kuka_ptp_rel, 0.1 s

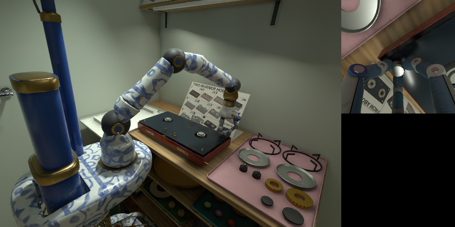R joints 21 39 -4 78 1 64 -142, 557 -221 96, -1 -2 -100, -47 89 -1, 19, tips 0 -18 145, 15 8 145, -15 8 145. Torso joints 478. Base. Camera -230 -584 527, 66 65 -38, 71 -70 4

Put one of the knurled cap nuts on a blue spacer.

PTP_REL {A1 0.01, A2 0.14, A3 0.03, A4 0.16, A5 -0.01, A6 -0.31, A7 0.01}
GRIP(4.5)
